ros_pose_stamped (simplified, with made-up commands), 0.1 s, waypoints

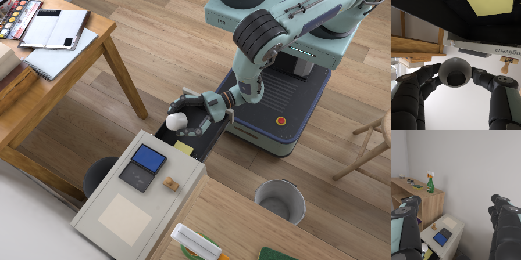R 545 -319 616, 86 51 -7, 51 -85 13, 152, tips 0 -92 177, 15 90 178, -15 90 178. L 579 -133 160, 81 -59 -6, 56 80 -23, 52, tips 0 38 176, 15 -37 178, -15 -37 178. Camera 917 263 1060, -34 -32 -89, -53 84 -10
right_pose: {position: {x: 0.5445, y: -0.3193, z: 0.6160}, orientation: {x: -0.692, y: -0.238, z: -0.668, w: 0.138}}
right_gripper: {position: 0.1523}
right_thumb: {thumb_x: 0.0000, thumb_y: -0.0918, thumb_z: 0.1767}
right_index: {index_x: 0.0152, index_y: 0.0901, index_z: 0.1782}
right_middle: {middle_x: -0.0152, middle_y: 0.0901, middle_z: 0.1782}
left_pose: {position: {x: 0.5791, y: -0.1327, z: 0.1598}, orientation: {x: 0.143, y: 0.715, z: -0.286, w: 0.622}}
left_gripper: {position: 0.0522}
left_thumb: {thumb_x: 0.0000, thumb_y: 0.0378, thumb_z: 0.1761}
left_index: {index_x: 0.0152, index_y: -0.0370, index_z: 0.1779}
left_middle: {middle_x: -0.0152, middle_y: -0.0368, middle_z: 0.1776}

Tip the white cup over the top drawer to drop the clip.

right_pose: {position: {x: 0.5443, y: -0.3193, z: 0.6162}, orientation: {x: -0.692, y: -0.238, z: -0.668, w: 0.137}}
left_pose: {position: {x: 0.5975, y: -0.1107, z: 0.2142}, orientation: {x: -0.020, y: 0.731, z: -0.354, w: 0.583}}
left_gripper: {position: 0.0377}
left_thumb: {thumb_x: 0.0000, thumb_y: 0.0290, thumb_z: 0.1740}
left_index: {index_x: 0.0152, index_y: -0.0293, index_z: 0.1760}
left_middle: {middle_x: -0.0152, middle_y: -0.0291, middle_z: 0.1760}
